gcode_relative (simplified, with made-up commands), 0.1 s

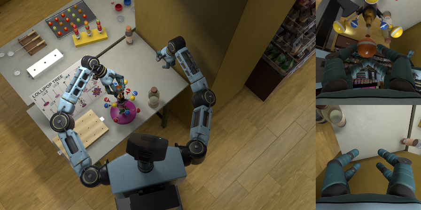R 641 -237 271, 17 22 -96, 90 36 24, 40, tips 18 -28 131, 19 28 131, -19 27 131, -19 -28 131. L 494 28 347, -36 -52 -77, 85 -52 -5, 36, tips 19 23 130, 19 -29 131, -19 -6 125, -19 6 125. Base. Camera -233 55 1897, 36 -11 -93, -24 -97 3

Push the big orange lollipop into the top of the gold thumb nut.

T1 G91 G1 X0.0 Y0.0 Z0.0 A0.0 B0.0 C0.0 S40.3
T2 G91 G1 X0.0 Y0.0 Z0.0 A0.0 B0.0 C0.0 S41.9
T2 M100 (thumb) 0.0 2.3 0.1
T2 M100 (index) 0.0 -2.4 0.1
T2 M100 (middle) 0.0 -2.2 0.3
T2 M100 (ring) 0.0 2.5 0.3
